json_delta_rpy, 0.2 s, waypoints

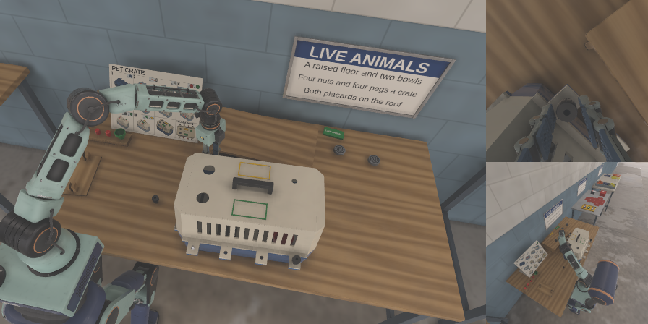R 502 -372 188, -1 0 -100, 90 -44 -1, 36. Base. Camera -222 -567 1192, 58 6 -81, 17 -98 5

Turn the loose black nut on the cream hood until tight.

{"arm": {"position": {"x": 0.3, "y": 0.1, "z": 0.6}, "rotation": {"roll": 0.5, "pitch": -0.1, "yaw": 24.0}, "grip": 0.12}, "base": {"forward": 0.0, "left": -0.6, "turn_left": 0.0}}
